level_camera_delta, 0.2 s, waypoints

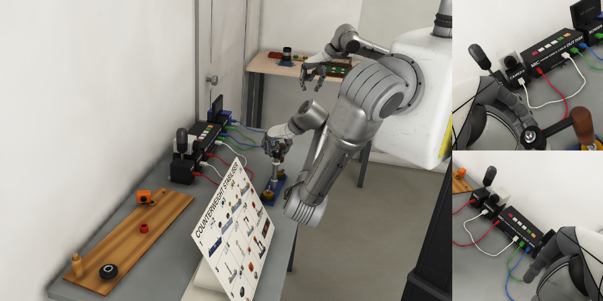R 348 565 1578, 1 100 0, -99 1 17, 16, tips 15 28 134, 16 73 135, 7 46 80, -11 43 71. L 204 722 1324, 5 98 18, 93 2 -36, 22, tips 15 -31 134, 26 -70 135, 7 -68 135, -11 -47 60. Base. Camera 1703, 1 48 88, 100 -3 0

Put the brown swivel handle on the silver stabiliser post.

R500500500500500500499t500500500i501500500m500500500r500500500 L500506500500500500485t494475491i497518493m500509497r500501500 B500500500
